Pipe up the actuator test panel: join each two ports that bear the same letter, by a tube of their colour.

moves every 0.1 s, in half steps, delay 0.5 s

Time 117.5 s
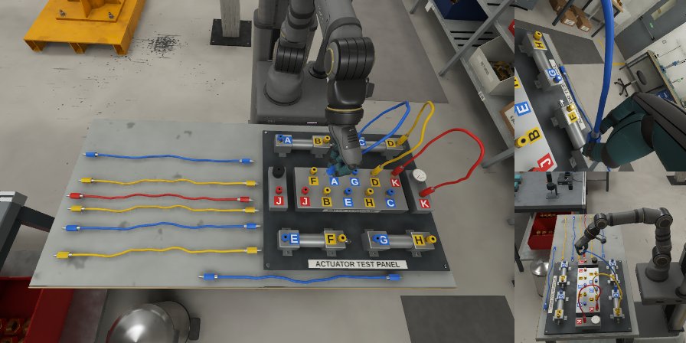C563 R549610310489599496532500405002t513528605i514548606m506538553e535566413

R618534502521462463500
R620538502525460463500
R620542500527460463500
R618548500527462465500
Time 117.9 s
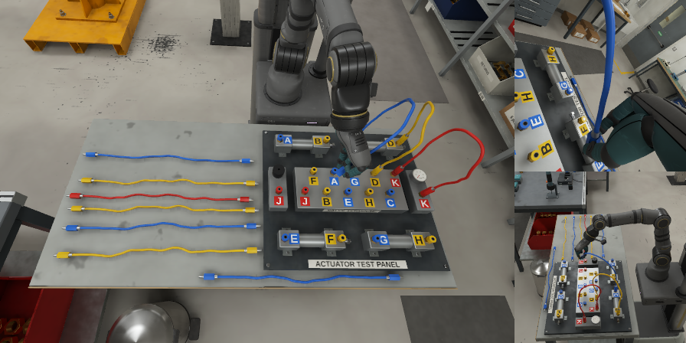C563 R559613310500600502544502410002t513528605i514548606m506538553e535567409

R612554502527464467500
R596562503527468471500
R576566503523472477500
R548566500517480483500
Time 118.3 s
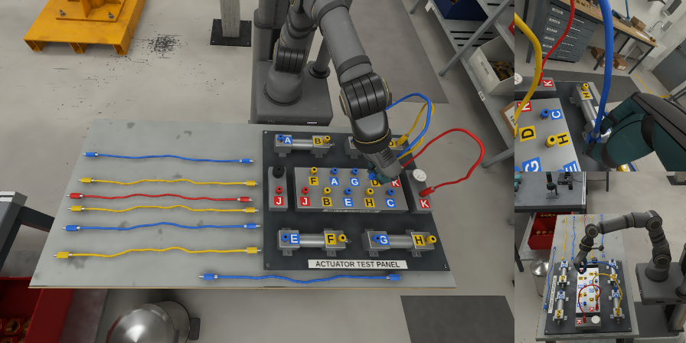C563 R581620311519596519565502424002t513528605i514548606m506538553e535572397

R524562501510488492500
R506542500
Rt505529486
R498504500
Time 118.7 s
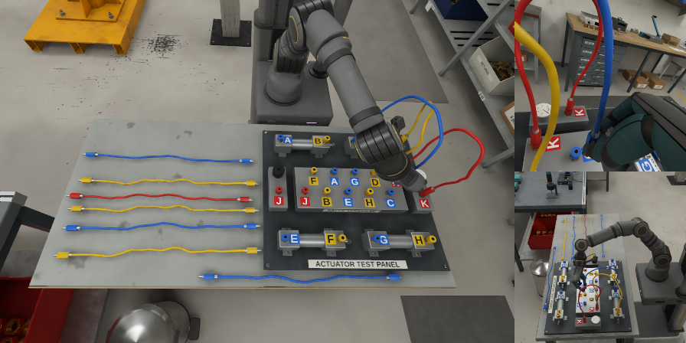C563 R599630312530587539579500439002t513528605i514548606m506538553e537582381

hold
hold
hold
hold
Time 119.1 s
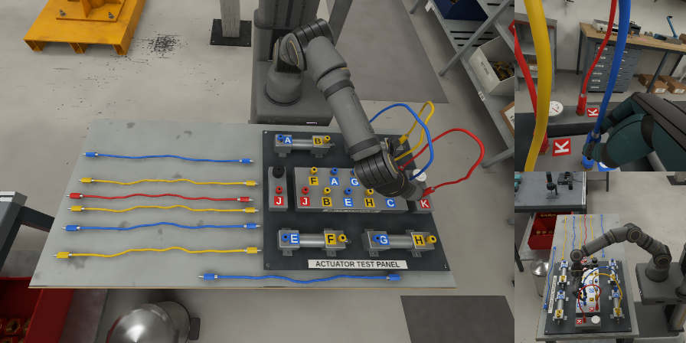C563 R603638313531584544582500443002t513528604i514548606m506538553e537587376

R498496500
hold
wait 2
R498506500498500502500
R498510500
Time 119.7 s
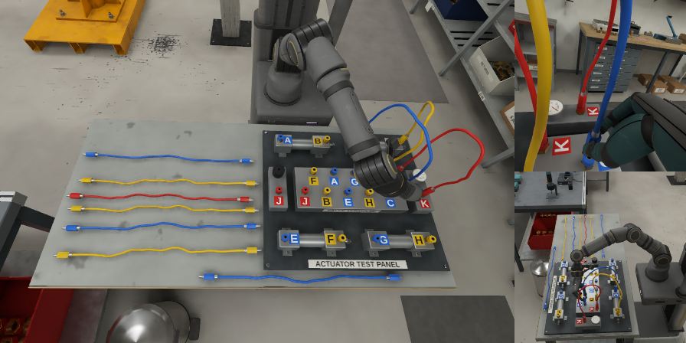C563 R603638313531584544582500443002t513528604i514548606m506538553e537587376

R498512500498500502500
R498508500498500502500
R498506500
R498506500
R498508500
